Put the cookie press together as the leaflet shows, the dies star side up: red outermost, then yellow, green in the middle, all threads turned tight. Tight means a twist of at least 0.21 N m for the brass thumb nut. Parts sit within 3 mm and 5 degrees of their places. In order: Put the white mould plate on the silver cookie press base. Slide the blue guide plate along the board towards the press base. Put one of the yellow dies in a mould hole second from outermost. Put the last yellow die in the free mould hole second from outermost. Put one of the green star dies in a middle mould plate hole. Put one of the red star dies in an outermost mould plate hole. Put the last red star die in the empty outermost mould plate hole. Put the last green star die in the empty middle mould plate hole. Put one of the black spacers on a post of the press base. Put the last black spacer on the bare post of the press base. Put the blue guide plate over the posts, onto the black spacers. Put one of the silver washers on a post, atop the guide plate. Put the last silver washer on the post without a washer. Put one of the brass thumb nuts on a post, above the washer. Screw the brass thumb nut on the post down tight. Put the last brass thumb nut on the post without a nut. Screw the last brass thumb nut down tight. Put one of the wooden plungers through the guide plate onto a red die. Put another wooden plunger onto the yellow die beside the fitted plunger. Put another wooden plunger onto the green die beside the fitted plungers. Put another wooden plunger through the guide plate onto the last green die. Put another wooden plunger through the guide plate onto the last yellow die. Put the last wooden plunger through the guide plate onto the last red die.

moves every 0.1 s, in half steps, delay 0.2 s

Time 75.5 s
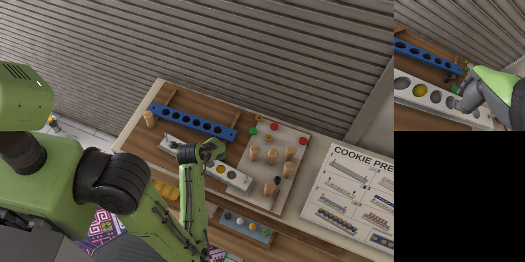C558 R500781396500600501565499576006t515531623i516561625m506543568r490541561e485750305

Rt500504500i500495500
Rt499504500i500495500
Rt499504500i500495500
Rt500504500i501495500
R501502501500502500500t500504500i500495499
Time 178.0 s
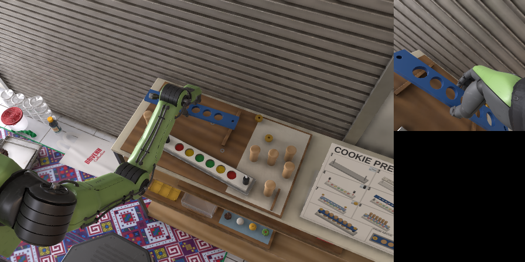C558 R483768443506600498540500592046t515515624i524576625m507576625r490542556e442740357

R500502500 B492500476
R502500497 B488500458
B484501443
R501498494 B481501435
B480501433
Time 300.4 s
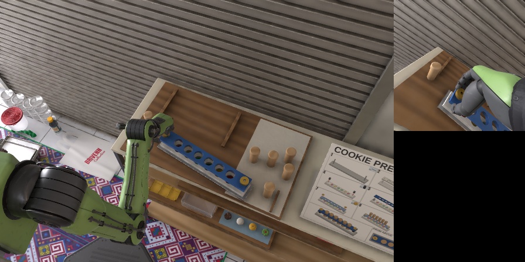C558 R459774417500600501548499588041t516522624i525576626m507579626r490540566e441756327

R517500544500500500500i499496500m501500500
R482502542499486499500i500499500m500501500
R457502533499478499500i500501500m500501500
R450500529501478499500
R452500510503482500500t509507500
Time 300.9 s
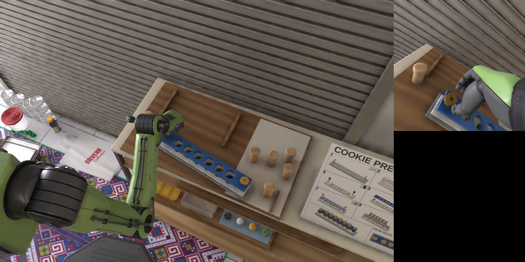C558 R465775422500600499553501585037t511519624i523571625m507572625r490540566e444754333

R457502478500488500500t507509500
R483504456500500500500t502503500
R519502457500512500500t499500500
R542502468500522500500
R549506470499526501500
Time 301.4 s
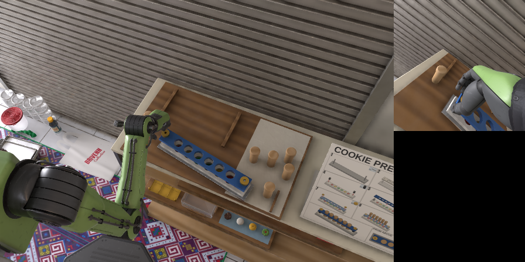C558 R455774420500600500541500591035t517523624i523572625m506572625r490540566e437756330

R540504473499520501500m499492498
R520502483i499493499
R504502493500502500500i499494500m500499500
Ri500499500m500501500
hold
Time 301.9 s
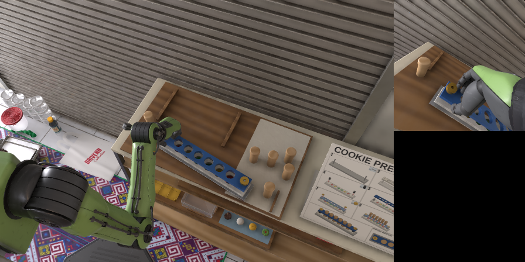C558 R464774413500600500556500583036t515522624i524573625m506571625r490540566e445755325

R508502514500502500500m500501500
R522502537500504500500
R512502547500498500500
R481502541500486500500
R458500532500480500500
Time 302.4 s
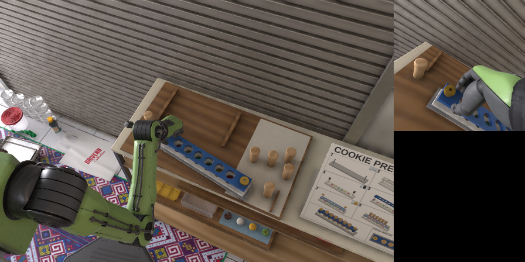C558 R466774417500600500557500582036t515522624i524572625m506572625r490540566e446754328

R450498529500478500500
R450500512501480499500t507506500
R457502478501488499500t506508499
R481504454500500500500t502503500
R517502457500512500500t499500500
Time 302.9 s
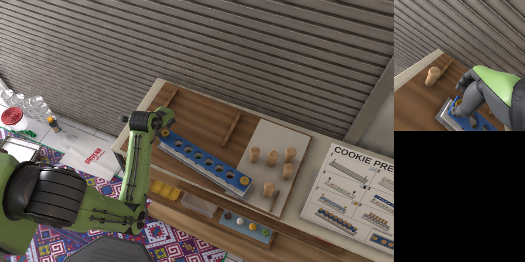C558 R457774424500600500542500591038t514519624i524572625m506572625r490540566e438755335

R540502467500522500500
R550506469499526501500m499492499
R548506487497522500500m499490499
R542502521500514500500i498492499m500496499
R519500543500502500500i499496500m499500500
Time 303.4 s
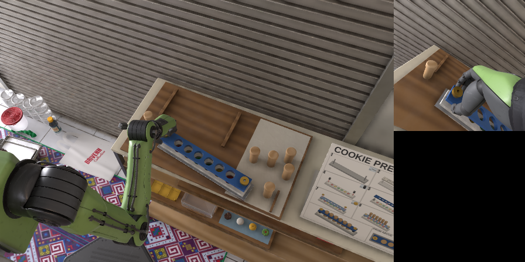C558 R461774416500600500552500585040t515522624i525579626m507574625r490540566e443755326

R483502543499486499500i500499500m500502500
R458502534500478500500i500501500
R450500529503478500500t503502500i500501500
R450500509503480500500t508506500
R458502477500486500500t507509500
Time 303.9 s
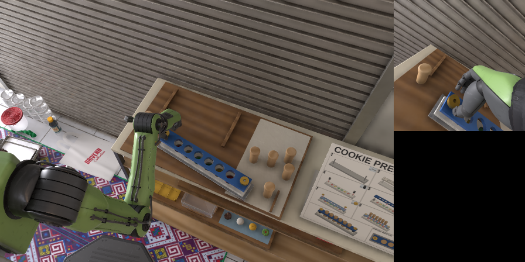C558 R463775423500600499549501587041t508516624i524572625m506572625r490540566e442754334

R483504456500500500500t502503500
R518502458500514500500t499500500
R542502468500522500500
R550504469499524501500m498492499
R548504487497522500500m499491498
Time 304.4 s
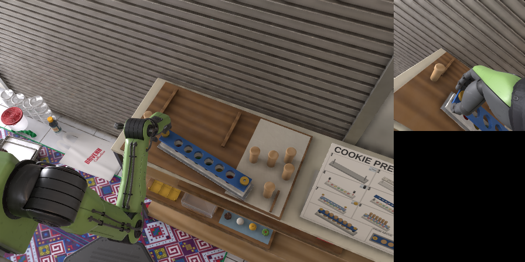C558 R456774418500600501544499590039t516522624i524572625m508580626r490540566e439756328

R542504521500514500500i498492499m500497499
R517502544500502500500m501500500
R482502542499486499500i500499500m500501501
R458502534499478499500
R450500529501478499500
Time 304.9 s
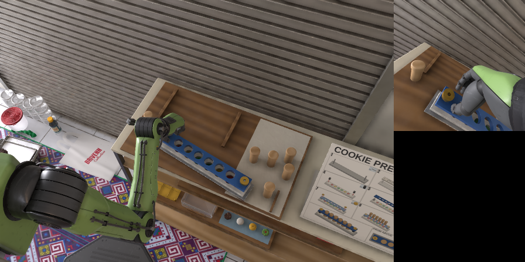C558 R467774419500600500556500583035t515521624i523572625m506571625r490540566e446754331

R452500510503482500500t507506500
R458500476500488500500t506509499
R481502454500498500500t502503500
R518502458501512501500t500501500
R542502468500522500500t499499500
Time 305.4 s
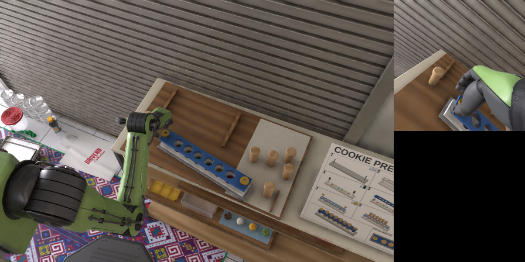C558 R455774422500600500541500591036t515521624i523572625m506572626r490540566e437756333

R550506469499526501500t499499500m499492498
R550506486499522501500m499491497
R542504521499514499500i498492499m500497499
R517502544500500500500m500501500
R482502542499486499500i500499500
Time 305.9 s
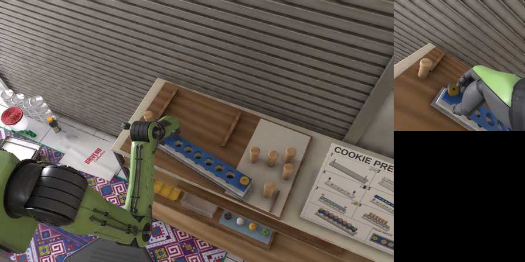C558 R464774415500600500555500583037t515521624i524575626m506572625r490540566e445755326

R457502533500480500500i500501500
R450500529503478500500
R452500510501480499500t507507500
R458500476500488500500t506509499
R483502456500500500500t501503500
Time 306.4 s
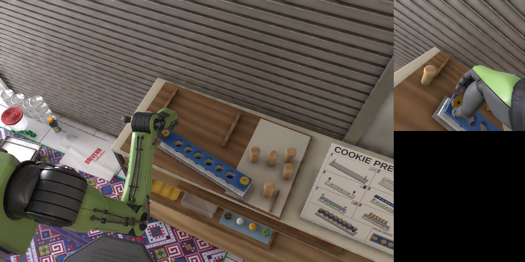C558 R460774424500600500546500589042t511515625i523572625m506572625r490540566e440755335

R518502458500512500500t499500500
R542502468500522500500
R550506469499526501500t499499500m499492499
R550506486497522500500m499491498
R542504521499514499500i499492499m500497499
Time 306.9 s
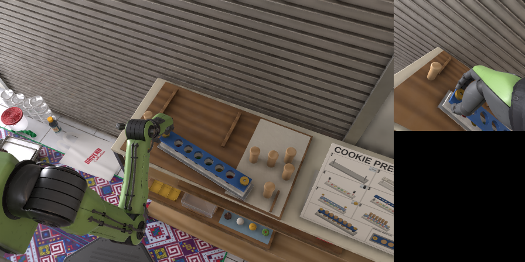C558 R459774417500600501548499588041t515522624i525576626m507579626r490540566e441756327

R517500544500500500500i500496500m500501500
R481502543500488500500i500499500
R457502533500480500500
R450500529501476499500i500501500
R452500510501480499500t508506500
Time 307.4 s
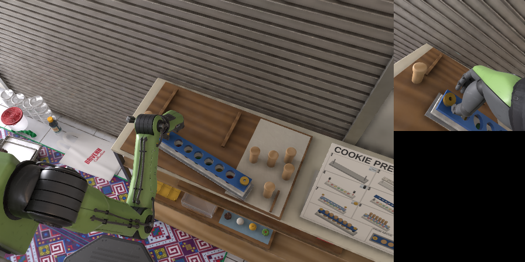C558 R465775421500600499553501585037t512519624i524571625m506572625r490540566e444754332

R458502476500488500500t507508500
R483504456500500500500t502503500
R518502458500512500500t499500500
R542502468500522500500m500499500
R550504469499526501500
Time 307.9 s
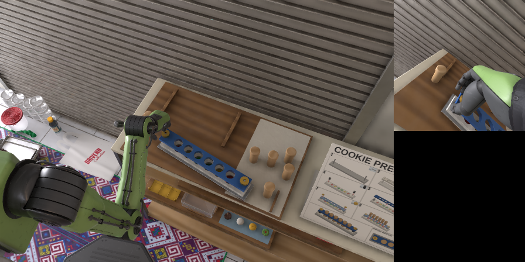C558 R455774420500600500541500591035t517522624i524572625m506573625r490540566e437756330

R548504487499522501500m499491498
R542504521500512500500i498492499m499497499
R517502544500500500500i499496500m499500500
R482502542499488499500i500499500m500501500
R458502534500480500500
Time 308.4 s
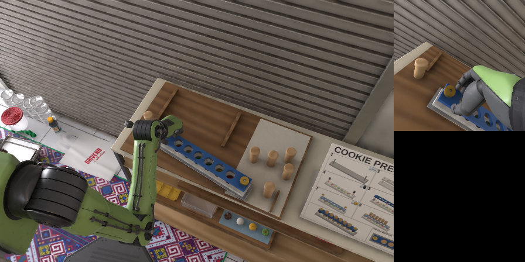C558 R466774417500600500557500582036t515521624i524573625m506571625r490540566e446754328

R450500529501476499500i500501500m501501500
R452500510501480499500t508507500
R458502476500488500500t506509499
R483502456500500500500t502503500
R518502458501514501500t499500500
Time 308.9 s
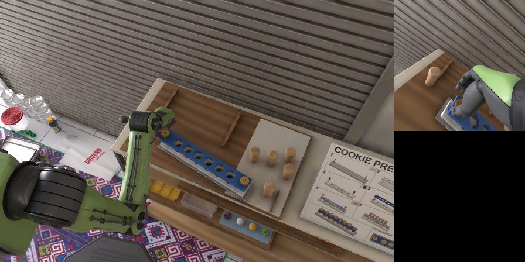C558 R457774424501600500542500591038t514519624i523572625m507572625r490540566e438755335

R540502467500522500500
R550506469497524500500t499499500m498492499
R540506473497520500500m498491499
R520502483500510500500i498491499m499497500
Rm501500500
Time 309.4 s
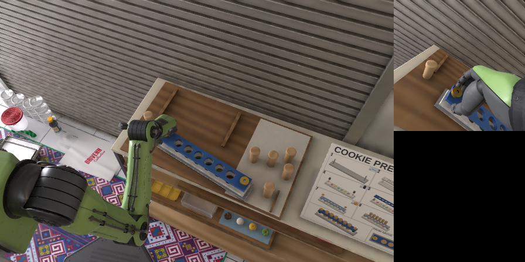C558 R462774415500600500552500585040t515522624i525579626m507574625r490540566e443755326

R500502500i500499500m501501500
hold
R508504514500502500500i501501500
R522502540500504500500
R513500551500498500500
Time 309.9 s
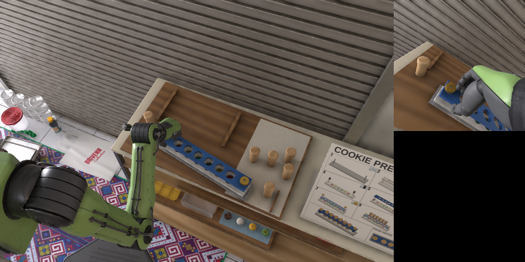C558 R464774413500600500556500583035t515521624i523571625m507572625r490540566e446755324

R481502543500486500500
R455502532500478500500
R448500527501478499500
R450500512503482500500t508507500
R457500478500488500500t508510500
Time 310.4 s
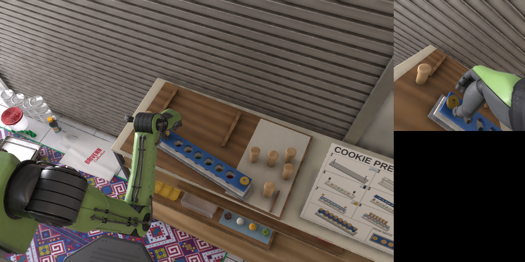C558 R463775423500600499549501587041t508516624i524572625m507572625r490540566e442754334

R483502456500498500500t502503500
R518502458500512500500
R542502468500522500500t498499500
R552506470499526501500t499499500
R540508481499518501500t499499500m498491498
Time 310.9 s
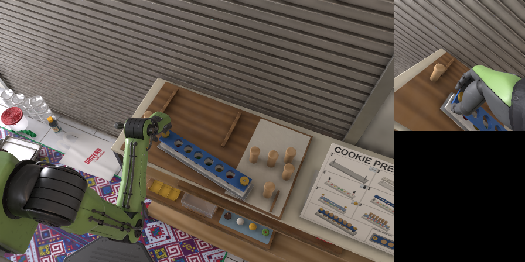C558 R456774418501600501544499590038t516523624i524572625m508578627r490540566e439756329

R518506507497504500500i497493499m499497499
R494500528500494500500i498495500
R480500528500490500500i499498500m500501500
R481502515499484496500i501500500
R489502505495478489500i501501500
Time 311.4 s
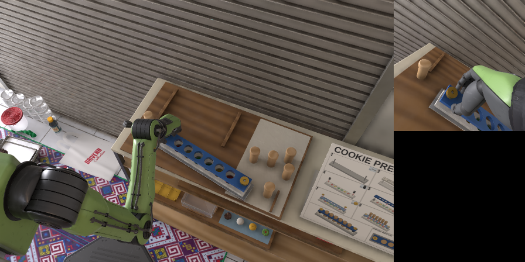C558 R463774417500600500552500585035t515522624i523572625m506571625r490540566e444755329

R496502501493472484500
R496504501492472483500
R494504500495472483500
R494504500496470482500
R496504498496470482500
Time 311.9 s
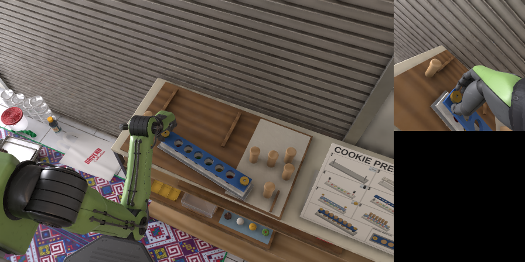C558 R461774419511599496533500594036t515521624i524572625m506572625r490540566e441755331

R496504498496472482500
R494504500499472482500
R494504500499472482500
R494504497500472480500
R494504497502472479500
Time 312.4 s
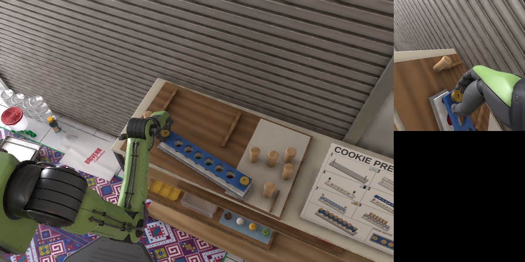C558 R461775419529596499506500600036t515521624i524572625m506572625r490540566e438756329

R496504498502480484500
hold
R499502501499498499500
hold
R500502500500500500500
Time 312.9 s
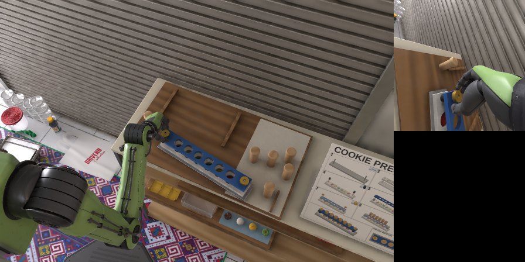C558 R460775419543590506486500599036t515521624i524572625m506572625r490540566e436757325

hold
hold
R497504503
hold
R497504503
hold
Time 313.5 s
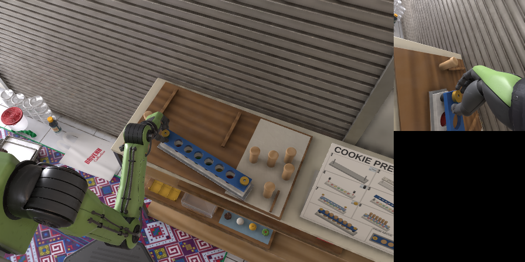C558 R460775419543590506485500599036t515521624i524572625m506572625r490540566e436757326

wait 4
R499502499
hold
R500502500
hold
hold
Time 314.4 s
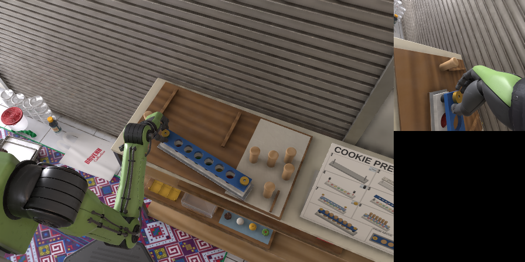C558 R460775419543590506485500599036t515521624i524572625m506572625r490540566e436757326

Rt500504500i500496500m500497500
Rt500505500m500496500
Rt500505500i500495500
Rt500504500i500495500m500496500
Rt500504500i500495500m500496500
Rt500504500i500501500m500496500
Rt500505498i499498499m500499499
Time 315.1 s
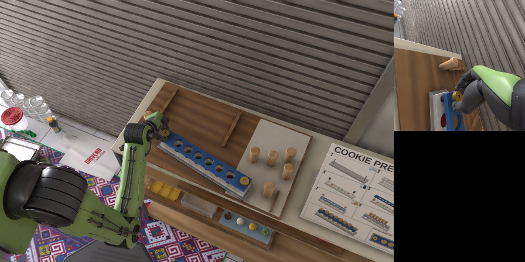C558 R460775420543590506485500599025t515527625i524566626m506567625r490540566e436757326

Rt501513496i499493498m500496498r500500498
Rt502519494i498489497m500492497r500500497
Rt501514496i499492498m500493498
R500502500501502501500t501514496i499492498r500500497
R501500501500512508500t501515496r500500497
R501500501497522517500i499492498
R503502503498528521500m500492497r500500497
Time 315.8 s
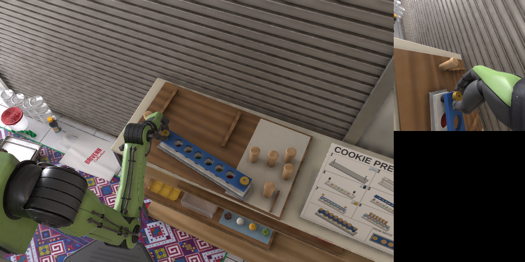C558 R460775419542591506487499599022t515529624i524565625m506566625r490541562e436757326

R504502502500528520500t503518495i498491498
R503500500501528518500t504521493i498491497m499491496r500501497
R503502500502530520500t505522493i498490497m499490496
R506502500502530520500
R506502500504530518500t506521493m500490497r500501499
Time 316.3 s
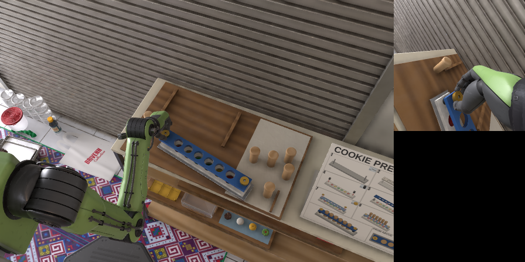C558 R460775420524597497512500599021t513529624i524564625m506566624r490541557e438756330

R504502499505530517500
R504502499505530517500
R504502499507528516500
R504502499508530517500t508521493r499501499
R504502499508530517500
